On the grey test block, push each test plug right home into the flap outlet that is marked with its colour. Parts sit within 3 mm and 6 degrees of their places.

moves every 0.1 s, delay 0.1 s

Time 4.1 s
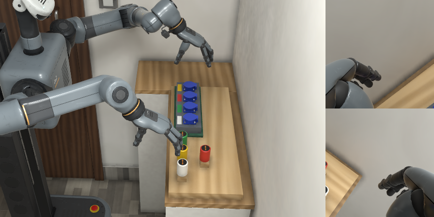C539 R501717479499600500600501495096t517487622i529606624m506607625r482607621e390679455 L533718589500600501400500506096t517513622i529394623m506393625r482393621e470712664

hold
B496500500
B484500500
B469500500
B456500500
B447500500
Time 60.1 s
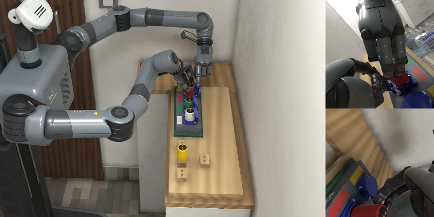C539 R531760606547588493515501599028t517524623i525569624m506569624r486543556e471720504 L544760622499598479501521598000t535423595i530388620m506460564r487462559e461713660

R501510499t505536487i499483495m500482493
R501500500t506539484i499481494m500480492 Li500501500
hold
R502501500
hold
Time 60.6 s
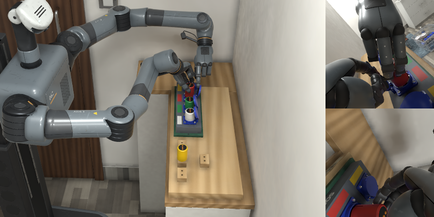C539 R532760606547588492515501599028t517524623i525568624m506569624r486543556e471720505 L545760621499598479501521598000t535423595i530389620m506460564r487462559e461713660

hold
Li500501500
Rt505533488i499484495m500483493
R500500500 Li500502501
R500499500499500500500t505537485i499482494m500481492
hold
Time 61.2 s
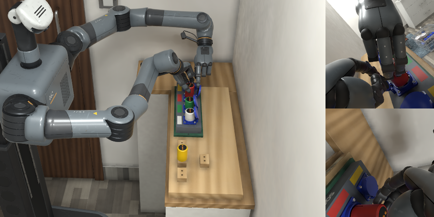C539 R531760606547588492515501599028t517524623i525568624m506569624r486543556e471720505 L544760621499598479501521598000t535423595i530390620m506460564r487462559e461713660

R499501500t504531489i499485496m500484494
R499504500t504528491i499487497m500485495
R500506500t504530490i499486496m500484494
R500508500t505534488i499484495m500483493
R501510500t505537485i499482494m500481492
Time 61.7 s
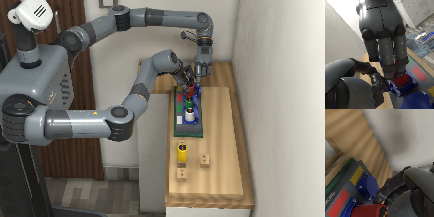C539 R531760606547588492515501599028t517524623i525569624m506569624r486543556e471720505 L544760621499598479501521598000t535423595i529391621m506460564r487462559e461713660

R502501500t506539484i499481494m500480492
R502500500
R502501500500500500500 Li500499500
hold
hold
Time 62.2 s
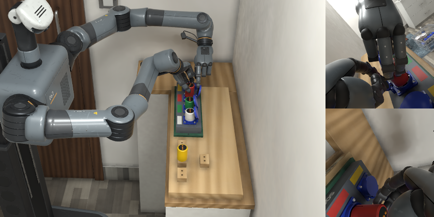C539 R531760606547588492515501599028t517524623i525568624m506569624r486543556e471720505 L545760622499598479501521598000t535423595i529390621m506460564r487462559e461713660

hold
Rt505535487i499483495m500482493
R500500500t506539484i499481494m500480492
R500498500500499500500
R500495500500497500500
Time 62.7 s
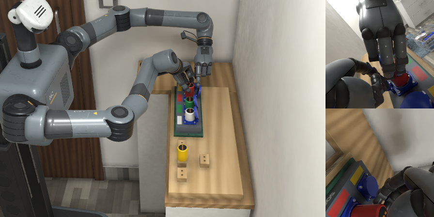C539 R531760606547588492515501599028t517524623i525568624m506569624r486543556e471720505 L544760622499598479501521598000t535423595i530390621m506460564r487462559e461713660

R500495499500493500500t505532488i499485495m500484493
R500497498500489501500t504528491i499487497m500486495
R500499498500486501500
R500500498500485500500t503530490i499486496m500485494 Li500500499
R500500499500486500500t504534488i499483495m500483493
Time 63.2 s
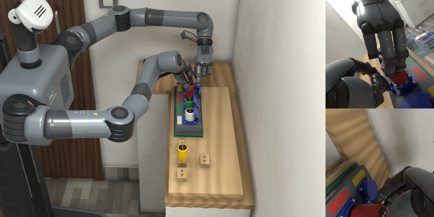C539 R531758606547588501496501600028t518524623i526569625m506569624r486543556e471719503 L545760622499598479501521598000t535423595i530390621m506460564r487462559e461713660

R501499499500488501500t504537485i499481494m500481492
R500499499500491501500t504536486i499483494m500482492 Li500501500
R499500499500494501500t503530490i499486496m500485494 Li500502501
Rt503528491i499487496
R500500500
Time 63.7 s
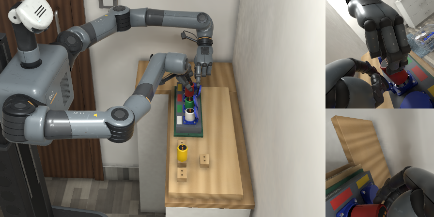C539 R531758606546588509479501598028t517524623i525568624m506569624r486543556e472719503 L545760622499598479501521598000t535423595i529391620m506460564r487462559e461713660

hold
hold
Li500500501
R500501500500498499500
R501502500
R501503500500498500500 Li500499499
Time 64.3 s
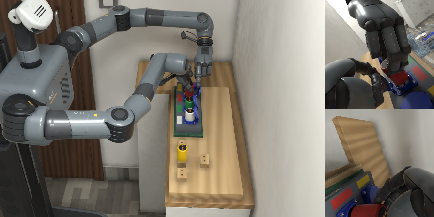C539 R531759606546588510477501597028t517524623i525568624m506569624r486543556e471719503 L545760622499598479501521598000t535423595i529390621m506460564r487462559e461713660

R500505499 Li500500499
R500506499 Li500499499
R500506499
R500506500
R500506500t503530490i499486496
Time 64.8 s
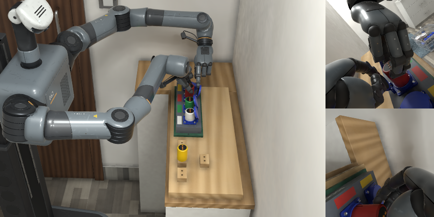C539 R531761606546588510476501597028t517524623i525568624m506569624r486543556e471721503 L544760622499598479501521598000t535423595i530390620m506460564r487462559e461713660

Rt504534487i499484495m500483493
Rt504537485i499482494m500481492
Rt505539484i499481494m500480492
hold
R501505499 L501499501
R501507499 L501496505
R501510500 L501493509
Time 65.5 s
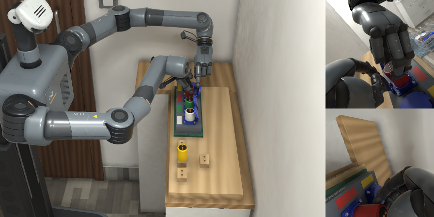C539 R531762606546588510476501597028t517524623i525568624m506569624r486543556e471721503 L544760622499598479501521598000t535423595i530390620m506460564r487462559e461713660

R501510500 L500492510501498500500i500501501
R500512500 L499493510502496499500
R501514500 L497493511504492497500
R502516500 L496493512506489496500
R502518499 L494492513506487496500
